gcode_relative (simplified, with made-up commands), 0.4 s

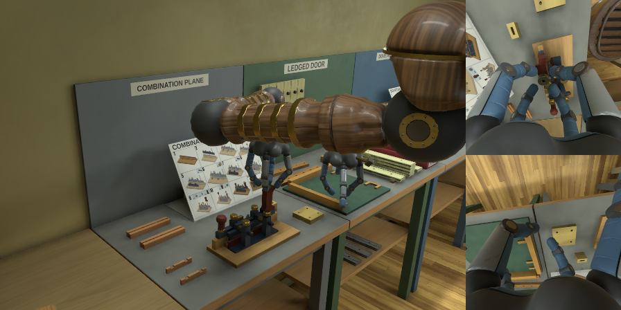R 629 -255 113, 0 0 -100, 72 69 0, 30, tips 0 -25 179, 147 0 157, 0 25 179, -146 0 157. L 729 -1 173, 0 0 -100, -77 -64 0, 42, tips 0 31 179, 30 0 179, 0 -31 179, -30 0 179. Base. Camera -248 854 728, 76 -55 -33, -58 -81 1

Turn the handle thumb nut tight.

T1 G91 G1 X-0.5 Y0.5 Z0.5 A0.0 B0.0 C0.0 S29.3
T2 G91 G1 X-21.6 Y-10.0 Z0.3 A0.0 B0.0 C0.0 S42.0
